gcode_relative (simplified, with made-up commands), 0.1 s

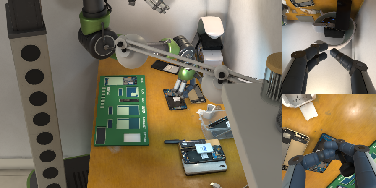R 430 -127 51, -15 -7 -99, -87 -46 17, 0, tips 0 4 125, 12 -1 128, -12 4 128. L 438 165 302, 71 -29 -64, 35 94 -4, 4, tips 0 11 146, 12 -10 147, -12 -10 147. Base. Camera -116 -1398 1054, 23 78 -58, 96 -28 0

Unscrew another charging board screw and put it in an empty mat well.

T2 G91 G1 X0.0 Y0.0 Z0.0 A0.0 B0.0 C0.0 S4.6
